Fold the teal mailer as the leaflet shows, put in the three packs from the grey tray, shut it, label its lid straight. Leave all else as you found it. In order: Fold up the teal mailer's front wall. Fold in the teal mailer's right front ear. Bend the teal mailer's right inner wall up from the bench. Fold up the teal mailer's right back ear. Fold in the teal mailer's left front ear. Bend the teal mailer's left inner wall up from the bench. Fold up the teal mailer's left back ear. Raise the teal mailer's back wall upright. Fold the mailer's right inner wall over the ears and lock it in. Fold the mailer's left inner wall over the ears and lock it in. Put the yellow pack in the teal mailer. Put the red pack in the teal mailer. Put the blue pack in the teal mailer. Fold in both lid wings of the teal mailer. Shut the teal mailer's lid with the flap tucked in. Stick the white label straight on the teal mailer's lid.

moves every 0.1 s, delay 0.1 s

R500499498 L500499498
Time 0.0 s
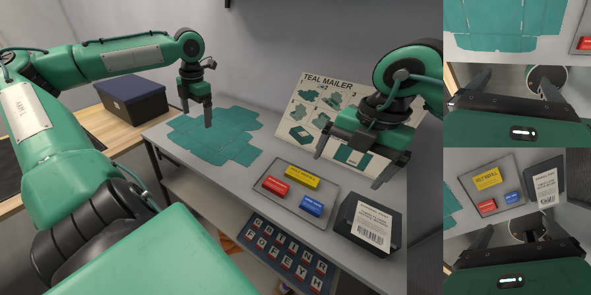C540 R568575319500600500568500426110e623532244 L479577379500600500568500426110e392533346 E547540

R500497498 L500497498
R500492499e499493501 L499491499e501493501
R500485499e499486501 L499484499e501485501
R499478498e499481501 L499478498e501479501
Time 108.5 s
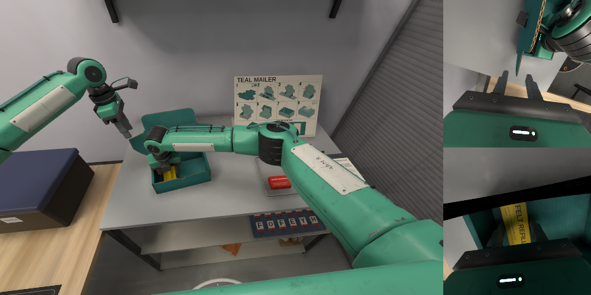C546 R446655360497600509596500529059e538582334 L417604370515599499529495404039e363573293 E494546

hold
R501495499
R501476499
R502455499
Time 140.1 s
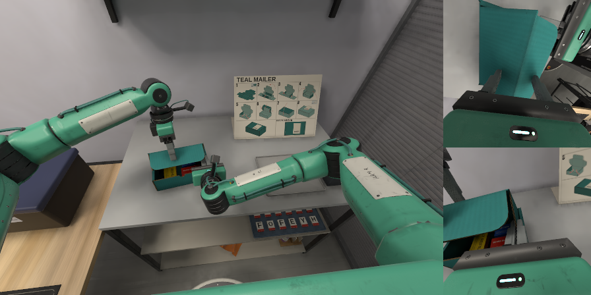C546 R483632364477527594597504522002e583594331 L455617358507597478530477407064e381573310 E494546

L499510502511500504500
L499507500
hold
L499504499500499500500
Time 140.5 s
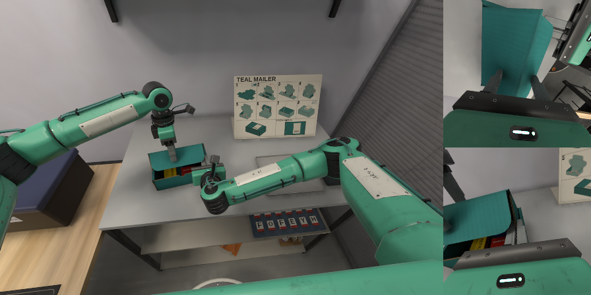C546 R483632364478527594597504522002e583594332 L455619359504599487530487406064e380573309 E494546

R500498499500499501513
R501497498 L500503499
R503497497
R505498492
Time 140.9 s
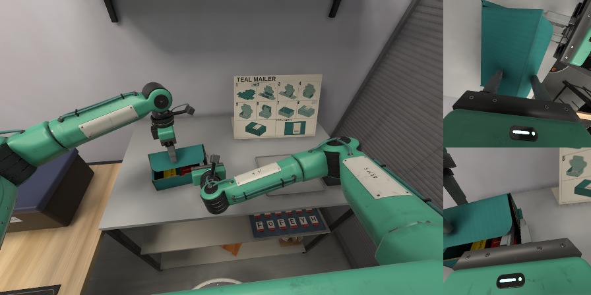C546 R483631364477527594597504523015e583593332 L455620359504599487531486406065e380574309 E494546

R506496486500500500493
R508495480e504501498
R509494479500500500494e505500498
R510499491498499498500e509496499
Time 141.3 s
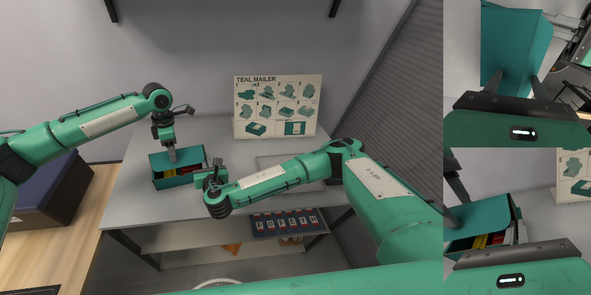C546 R485630359477527593597504523006e585594331 L455620359504599487530486406064e380574309 E494546

R510508512494497495500e514489500
R507514520494497495500e512489501
R503515512497499497500
R500514503
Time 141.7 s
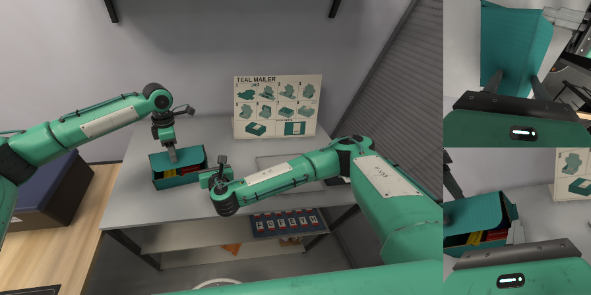C546 R489633361476533591597501526000e590591331 L455620359504599487530486406064e380574309 E494546

R500511499
R500507499
hold
hold
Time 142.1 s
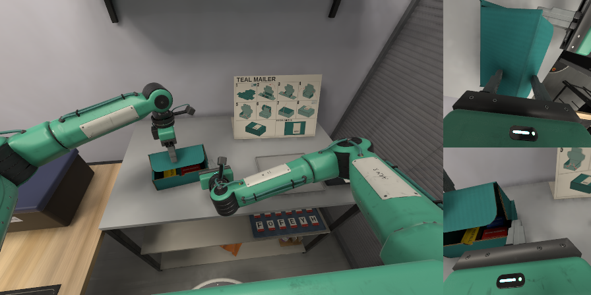C546 R489636362476533591597500526000e590593330 L455620359504599487531486406065e380574309 E494546

R501506499498500499500 L499501501501500500495
L499503502505501501500
L498506503509502503495
L498507504511502504500
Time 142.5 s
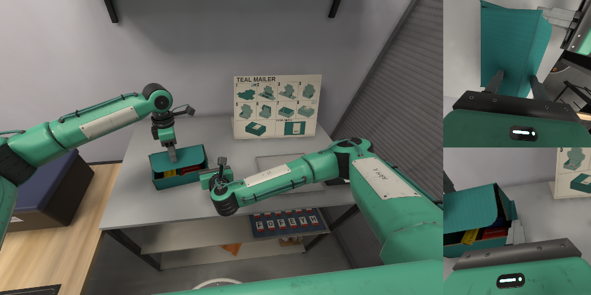C546 R489636362476533591597500526000e590593330 L455620359504599490530489405060e379574309 E494546

L498507504512502504490
L498508503515502504500
L499510500518501505500
L499512498518500505500
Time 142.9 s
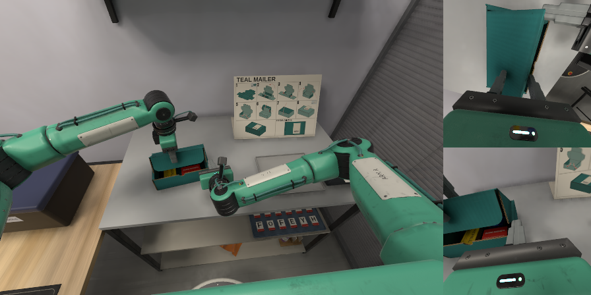C546 R489636362476533591597500526000e590593331 L455623361498600507526507404047e377574308 E494546

L501513496516499504506
L501513494511499503500
L501511494506500501500
L501507496
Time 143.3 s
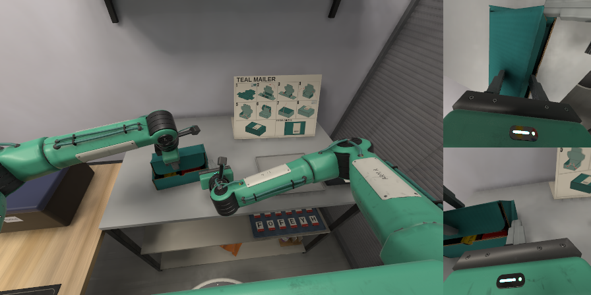C546 R489636362476533591597500526000e590593331 L455628359492595529526530408055e375577305 E494546

hold
L500501499500500500500
hold
hold
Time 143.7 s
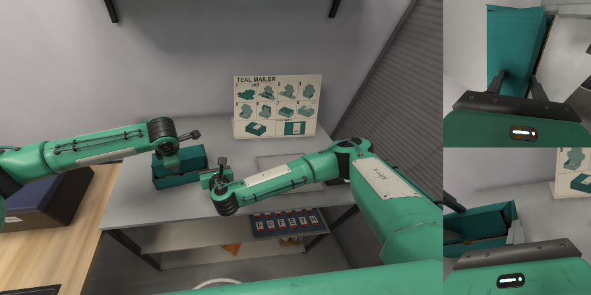C546 R489636362476533591597500526000e590593330 L455630358492595531525532409055e375578305 E494546

L501505497498500500505
L502509494495500499511
L503509492490500497500e503500502
L503506490485500496503e503501502
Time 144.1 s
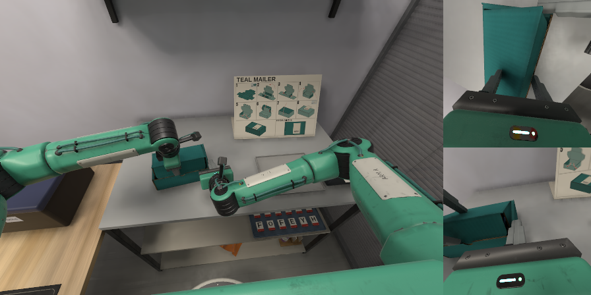C546 R489636362476533591597500526000e590593331 L456631357492595529525530408067e375578305 E494546

L503504489483500495500e505502503
L503505489483500495504
L502506491488500497500
L502509493493500498500
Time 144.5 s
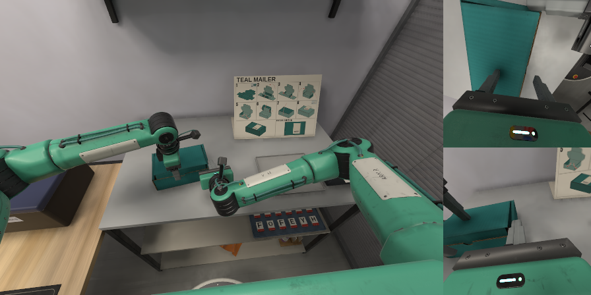C546 R489636362476533591597500526000e590593330 L457634353499600507526507404075e376579305 E494546

L501511495496499499500
L501511497
L500507499
hold
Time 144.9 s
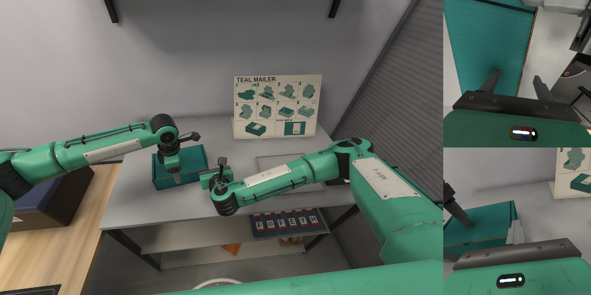C546 R489636362476533591597500526000e590593330 L457637351500600501526501404074e377581305 E494546

hold
R510491496 L500490499498500499500
R522477492498500498500e522482499 L499475500496500497489
R534475489501499493500e530475498 L496466505496500496500
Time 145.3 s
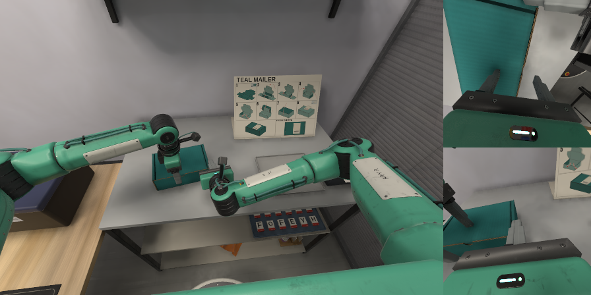C546 R490635361476534591597500526000e592592330 L458636351500600500526500404074e377581305 E494546

R543484487504498488500e533476494 L492467510497500497468
R547494487506498484500e533480491 L486478518497500497500
R549497489507498482500e534481488 L481487525497500497478
R549498489506498482500e534482485 L479493528497500497500
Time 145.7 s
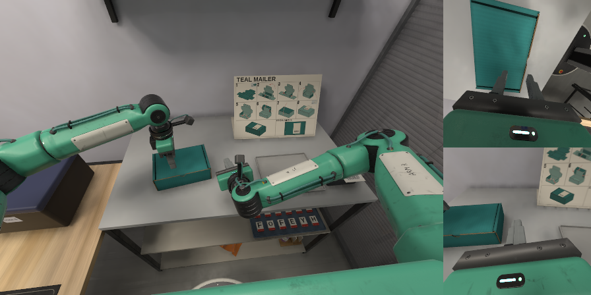C546 R507628357479533592595484528000e605582328 L454624356506600495526494404042e375575305 E494546

R549497488506498482500e536481483 L479495528497500497478
R549498487507498482500e534483481 L479497528497500497500
R550498487507498482500e539490472 L480497526498500497500
R550498488507498482500e547501459 L487498516
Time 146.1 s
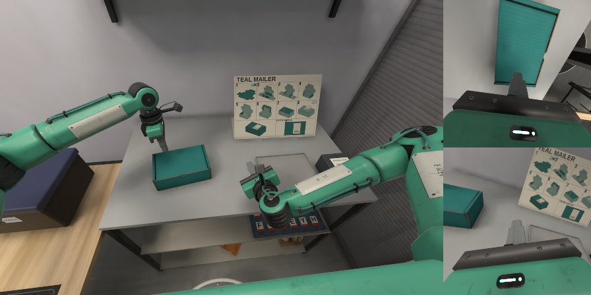C546 R528627352484530594586457528000e620575320 L445622368511599490525487404000e375574306 E494546

R550498488507498481510e548503452
R550497487507498481507e546500447
R549497487506498482500e544496442
R548498486506498482500e538495439
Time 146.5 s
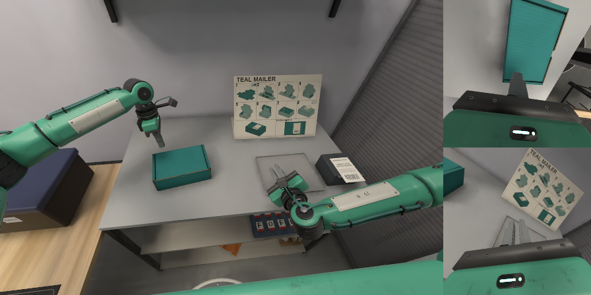C546 R549626347488524596569433525010e640574300 L441621372512599489525486404000e375574306 E494546

R548498485507498482511
R547499482507498481500
R545500481507498482515
R545500480507498482500 L499499499
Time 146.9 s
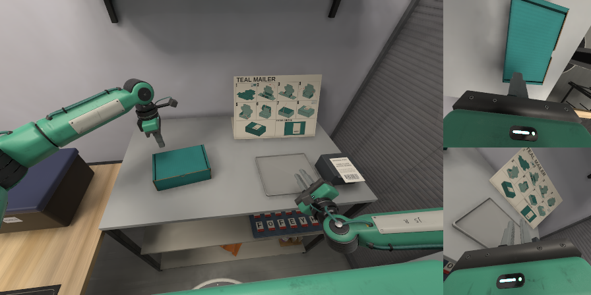C546 R570626340491518598548415520015e655570274 L441622372512599489525486404000e375574306 E494546

R544500479506498482505
R543500479506498481500
R542500480506498481505
R541500481507497482500e502477464 Le501499501
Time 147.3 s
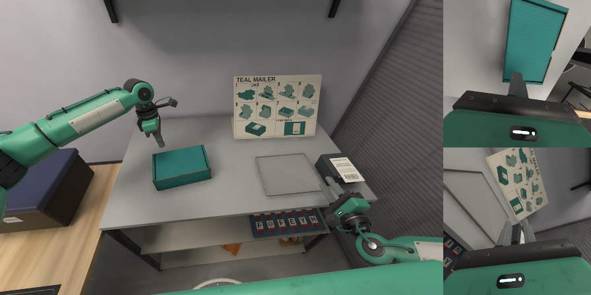C546 R589626332492512599522403513024e660561251 L441621372512599489525486404000e375574306 E494546

R540500481506498483505
R540502483504499489500
R540503487502500496505
R537508496
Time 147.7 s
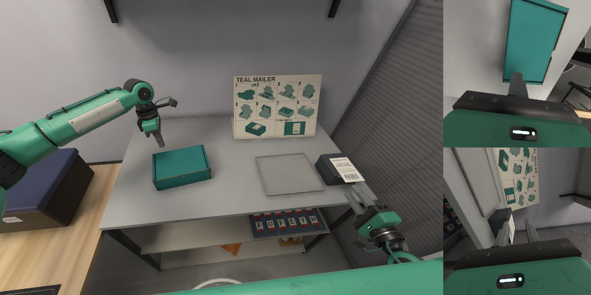C546 R606627324491506599499400506034e661552237 L441622372512599489525486404000e375573307 E494546

R533514506
R528518515
R521518518
R512511512
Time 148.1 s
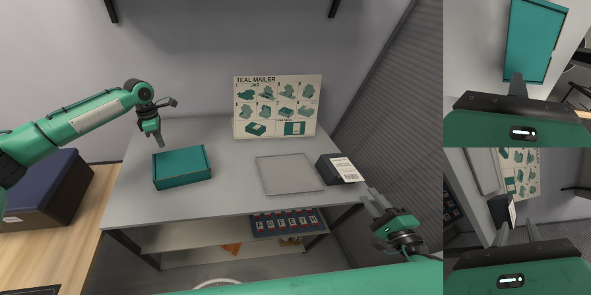C546 R620632326490505599499400505039e661551236 L441621372512599489525486404000e375573307 E494546

R503503503
hold
hold
hold
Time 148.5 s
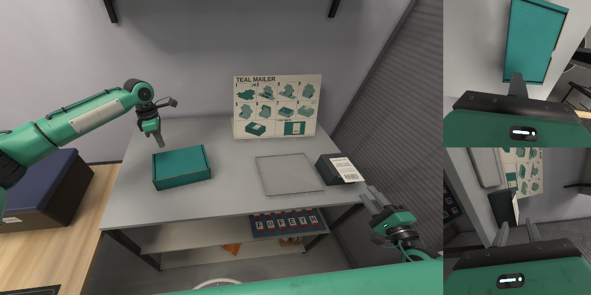C546 R624636329490505599499400505039e661553239 L441621372512599489525486404000e375573306 E494546

hold
R499499500
R498499499
hold
R499499499
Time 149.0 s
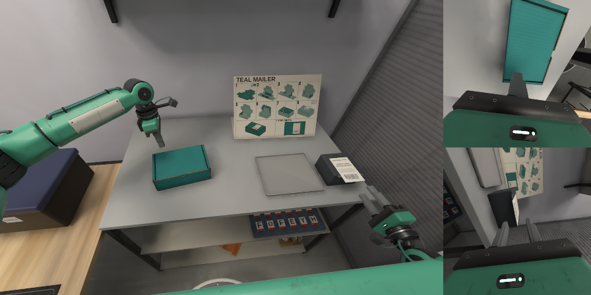C546 R623636329491505599499400505039e661553239 L441621372512599489525486404000e375573307 E494546

hold
hold
R498501510500500500491
R497503521500500500483
R496502526
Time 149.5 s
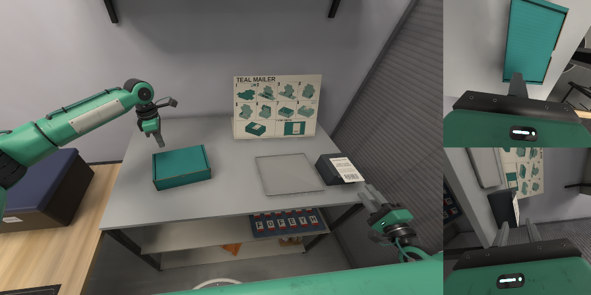C546 R623636333490505599499400505027e661553240 L441621372512599489525486404000e375573307 E494546

R497500523500500500488
R497499516
R498498510
hold
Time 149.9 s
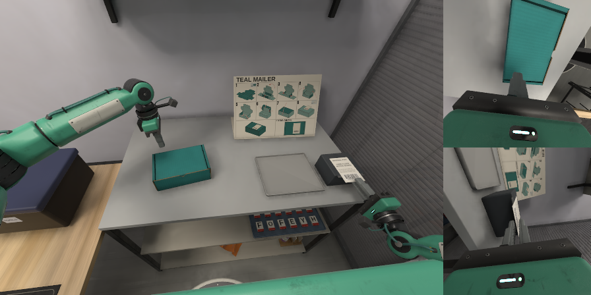C546 R622637341490505599499400505009e661557245 L441622372512599489525486404000e375573306 E494546

R499499501
hold
R499498499500500500490
hold
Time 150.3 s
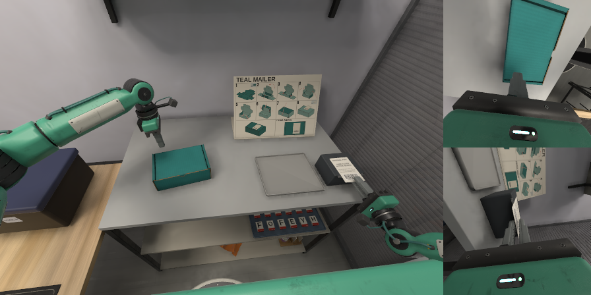C546 R622637342490506599500400506006e661557246 L441621372512599489525486404000e375573306 E494546

hold
hold
hold
hold
R500496498
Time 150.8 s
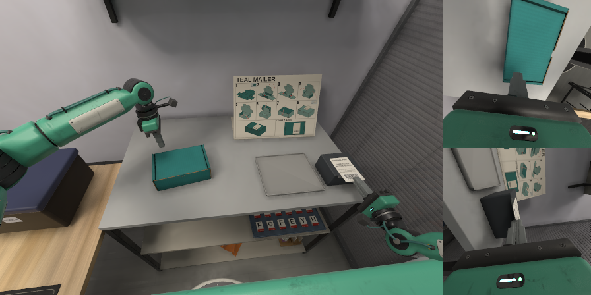C546 R622637342490506599500400506000e661557246 L441622372512599489525486404000e375573306 E494546

R500491496
R500483494
R500475491
R488473491e500490477
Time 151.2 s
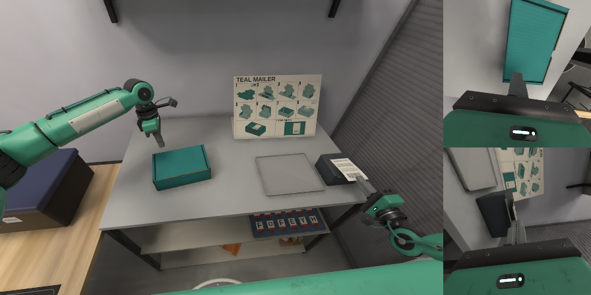C546 R622632341490506599500400506000e661555243 L441622372512599489525486404000e375573306 E494546

R468478492500499499500
R451485496501498500500
R444493500501498500500
R443498502500498500500
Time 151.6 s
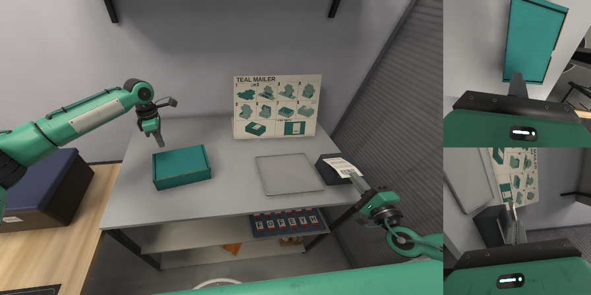C546 R608624339489505599499400505000e661553239 L441621372512599489525486404000e375573307 E494546

R442499502500498500500
R441499502500498500500
R441500502500498500500
R441500503501498500500e484532557
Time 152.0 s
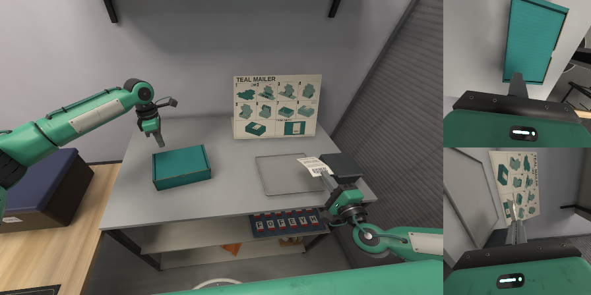C546 R583624340487506599499400506000e660563255 L441621372512599489525486404000e375573306 E494546

R441500504501498500500
R441500507500498500500
R441500510
R443498512500499500500e463531555
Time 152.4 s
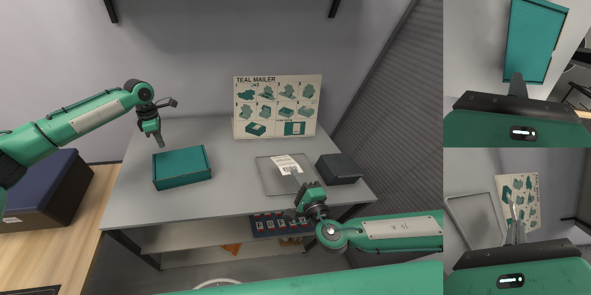C546 R559625343484506599499400505000e651578279 L441622372512599489525486404000e375573306 E494546

R442498513500498500500e458528553
R444498514500498500500e457524547
R445498514e455523542
R446498513500498500500e454520537
